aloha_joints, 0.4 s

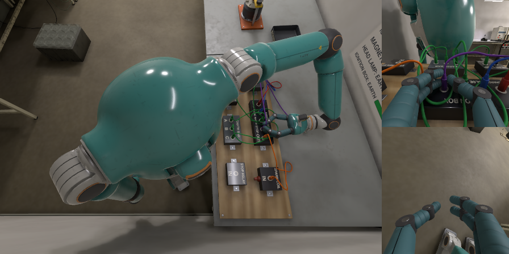R joints 21 -1 123 24 92 42 20, -128 -315 360, -67 7 -74, -38 82 43, 17, tips 0 -18 145, 12 16 146, -12 16 146. L joints 27 87 -55 92 152 -98 -50, 182 344 856, -57 -81 -15, -81 58 -3, 6, tips 0 11 145, 12 -11 146, -12 -14 147. Torso joints 452. Base. Camera 243 -46 1580, -32 18 -93, 59 81 -5
[0.469, 1.512, -0.962, 1.600, 2.654, -1.716, -0.873, 0.05, 0.000, 0.011, 0.145, 0.012, -0.011, 0.146, -0.012, -0.014, 0.147, 0.371, -0.012, 2.153, 0.414, 1.600, 0.729, 0.346, 0.13, 0.000, -0.018, 0.145, 0.012, 0.016, 0.146, -0.012, 0.016, 0.146, 0.452, 0.000, 0.000, 0.000]

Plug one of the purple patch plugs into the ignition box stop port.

[0.498, 1.576, -0.920, 1.559, 2.659, -1.784, -0.894, 0.14, 0.000, 0.018, 0.145, 0.012, -0.017, 0.146, -0.012, -0.016, 0.147, 0.369, -0.010, 2.152, 0.409, 1.599, 0.729, 0.350, 0.13, 0.000, -0.017, 0.145, 0.012, 0.016, 0.147, -0.012, 0.016, 0.147, 0.452, 0.000, 0.000, 0.000]
